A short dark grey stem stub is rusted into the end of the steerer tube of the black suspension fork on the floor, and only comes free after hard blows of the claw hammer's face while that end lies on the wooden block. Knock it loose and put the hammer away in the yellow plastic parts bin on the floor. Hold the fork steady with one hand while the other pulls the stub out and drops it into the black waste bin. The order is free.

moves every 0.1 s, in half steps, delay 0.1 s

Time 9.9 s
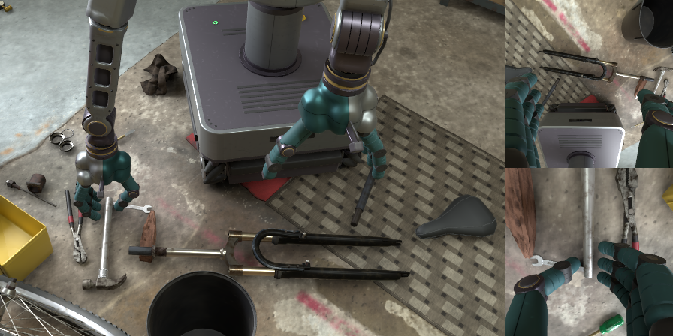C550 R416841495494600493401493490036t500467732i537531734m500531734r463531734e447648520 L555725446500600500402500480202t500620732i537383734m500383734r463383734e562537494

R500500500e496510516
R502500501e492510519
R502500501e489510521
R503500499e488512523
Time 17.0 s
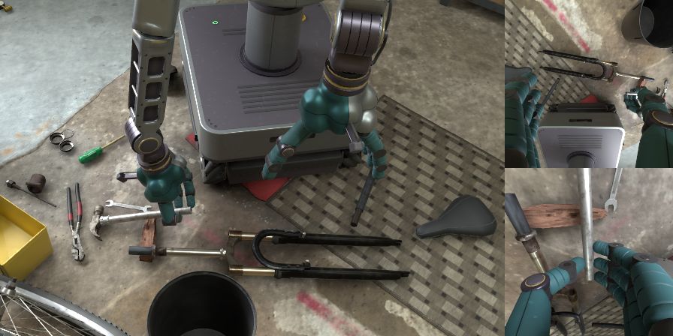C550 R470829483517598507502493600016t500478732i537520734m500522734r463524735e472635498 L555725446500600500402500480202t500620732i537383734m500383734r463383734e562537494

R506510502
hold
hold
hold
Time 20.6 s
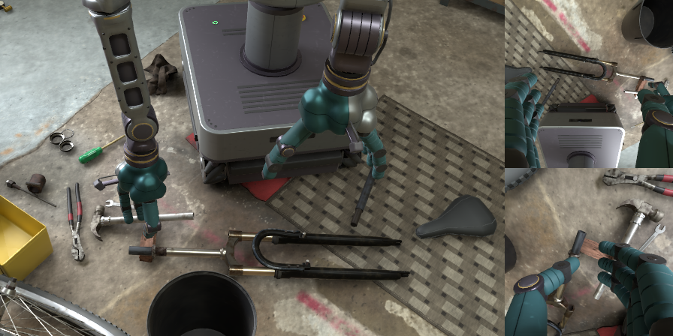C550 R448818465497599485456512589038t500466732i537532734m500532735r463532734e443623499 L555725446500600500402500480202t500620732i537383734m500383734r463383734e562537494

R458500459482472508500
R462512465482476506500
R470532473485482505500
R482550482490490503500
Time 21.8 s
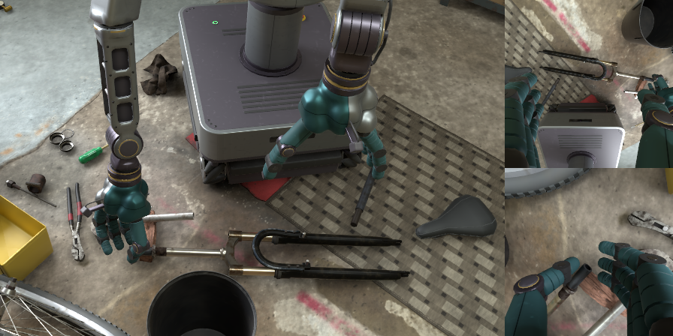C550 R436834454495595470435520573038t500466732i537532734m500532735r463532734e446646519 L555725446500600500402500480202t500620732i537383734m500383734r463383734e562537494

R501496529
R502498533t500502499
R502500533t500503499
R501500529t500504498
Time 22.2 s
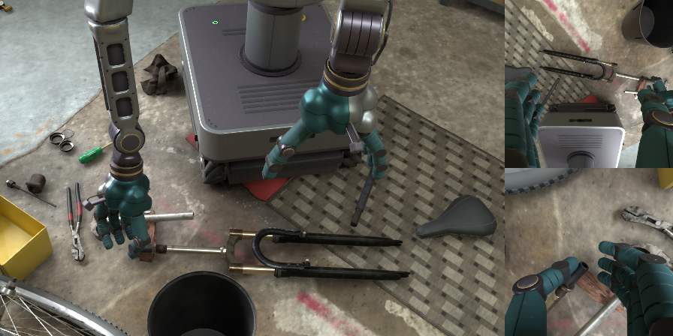C550 R436834459494595469435519573041t500463733i537532734m500532735r463532734e441645521 L555725446500600501402500480202t500620732i537383734m500383734r463383734e562537494

R503500525
R502498520t500505498
R502498516t500505499
R500498511t500505499
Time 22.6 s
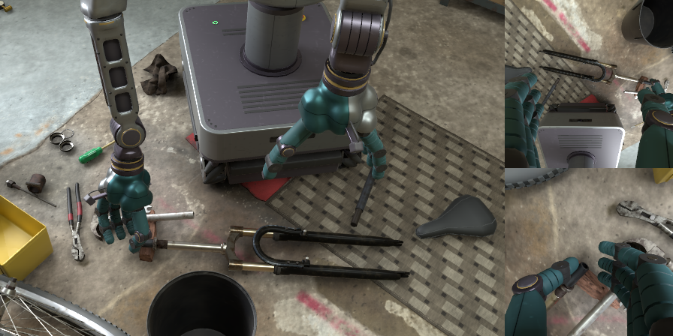C550 R436834463494595469435520574040t500464732i537532734m500532735r463532734e437645524 L555725446500600500402500480202t500620732i537383734m500383734r463383734e562537494

hold
Rt500505499
hold
Rt500505499
R502494505
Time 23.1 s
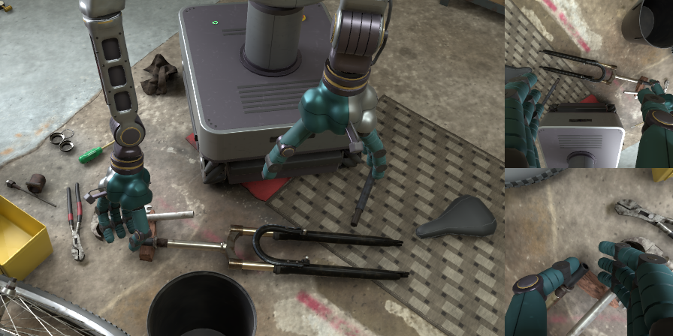C550 R436834464495595469435520573039t500465732i537532734m500532735r463532734e436645524 L555725446500600500402500480202t500620732i537383734m500383734r463383734e562537494

R501476503e488480482
R501456503e468458472
R497440503501504498500e454442470
R496440509502510494500t500499500
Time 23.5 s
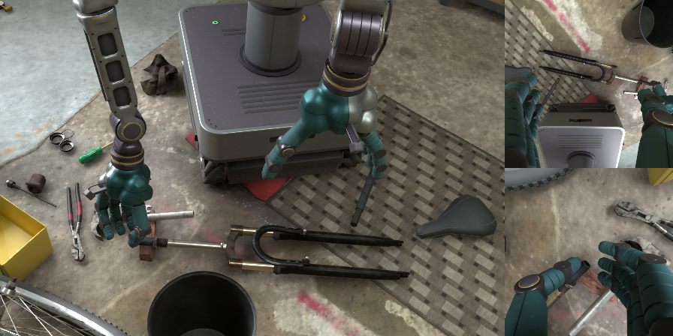C550 R436829464494595469435520573035t500469731i537532734m500532735r463532734e432641522 L555725446500600501402500480202t500620732i537383734m500383734r463383734e562537494

R492458520503518488500t500497501
R488482534504524484500
R483496541505530483500
R485496541504532484500
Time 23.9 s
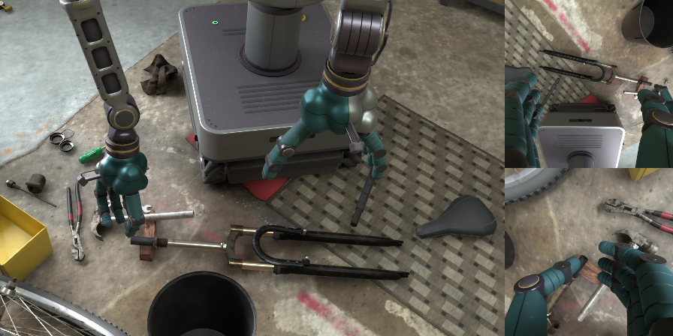C550 R434823469497596472447522582037t500467732i537532734m500532735r463532734e422632521 L555725446500600501402500480202t500620732i537383734m500383734r463383734e562537494

R483494543502532484500
R486496546502530484500
R483498543502530484500
R487498542502530484500
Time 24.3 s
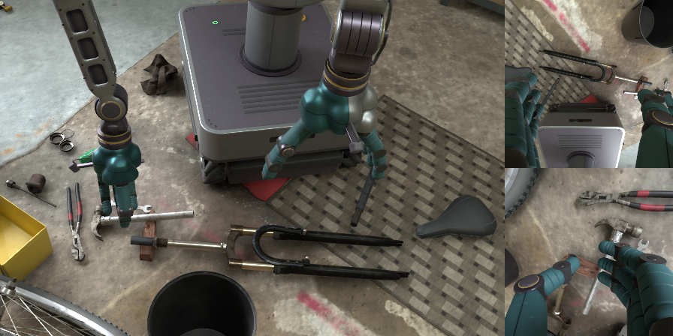C550 R431822477501597474470525592037t500466732i537532734m500532735r463532734e415632529 L555725446500600501402500480202t500620732i537383734m500383734r463383734e563537494

R486496540502530484500
R488496540503528486500
R488496534503524488500
R490496529502520490500
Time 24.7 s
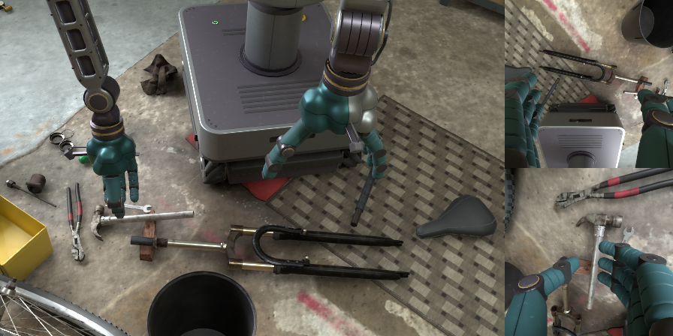C550 R429822486506597476493525597037t500466732i537532734m500532735r463532734e409632538 L555725446500600500402500480202t500620732i537383734m500383734r463383734e563537494

R491496522501516492500
R494496519500512494500
hold
R498496504501502498500
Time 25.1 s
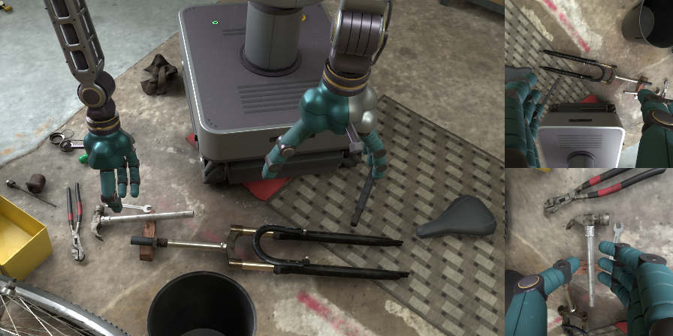C550 R427822490509597476505524597037t500466732i537532734m500532735r463532734e405632543 L555725446500600500402500480202t500620732i537383734m500383734r463383734e563538494

hold
hold
hold
R499496502
R499500502
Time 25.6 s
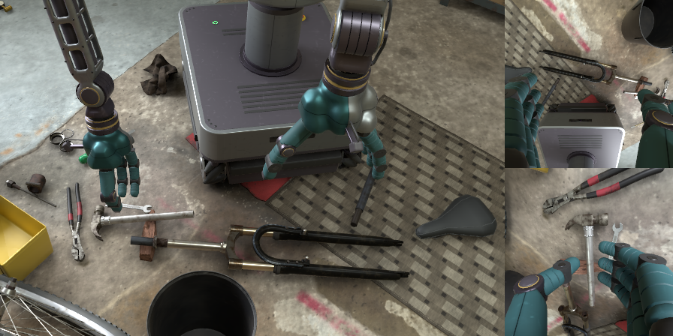C550 R427822490509597476505524597037t500466732i537532734m500532735r463532734e405632543 L555725446500600500402500480202t500620732i537383734m500383734r463383734e562538494

R496514498500498500500
R491532496500496500500
R488548493500494500500
R486556492500492500500
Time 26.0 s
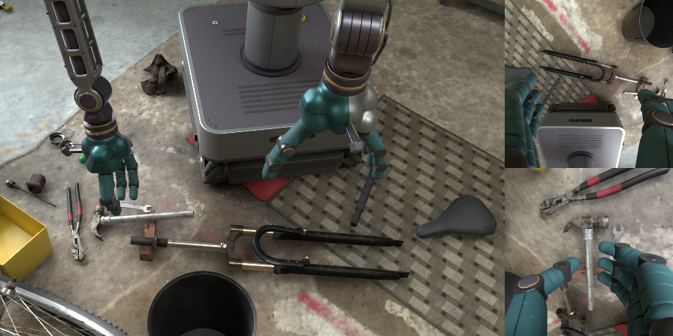C550 R426827489511597476503524597037t500466732i537532734m500532735r463532734e409635542 L555725446500600500402500480202t500620732i537383734m500383734r463383734e562537494

R490552492500494500500
R495546491
R499536493498500504500
R503528493
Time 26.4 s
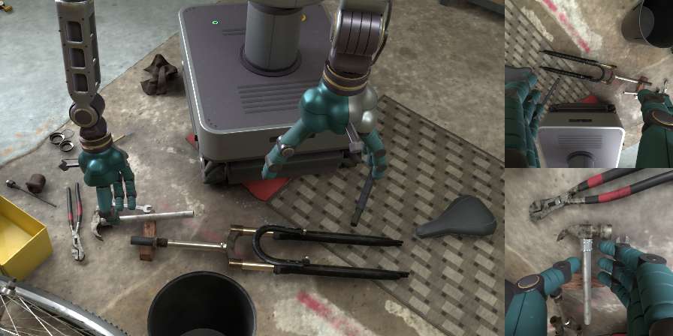C550 R424838487514596477500524597037t500466732i537532734m500532735r463532734e424647539 L555725446500600500402500480202t500620732i537383734m500383734r463383734e562537494

R502514496
hold
R501500498499500502500
Rt500503500i500500501m500497500r500498500
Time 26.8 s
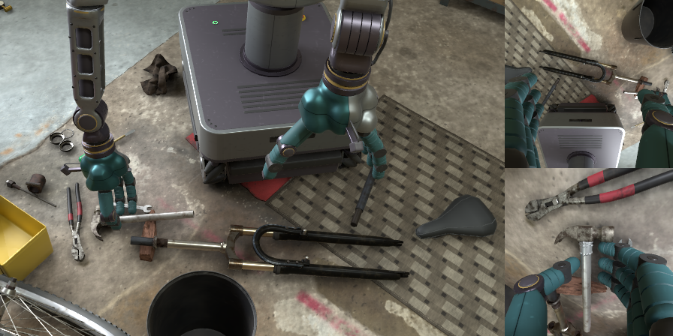C550 R424841486512596477500524597037t500466732i537531734m500532735r463532734e431652539 L555725446500600500402500480202t500620732i537383734m500383734r463383734e562537494

R500498500t500505500i500497501m500495500r500496500
Rt500505500m500495500
Rt500505500m500495500r500496500
Rt500499500i500496501m500495500r500496501
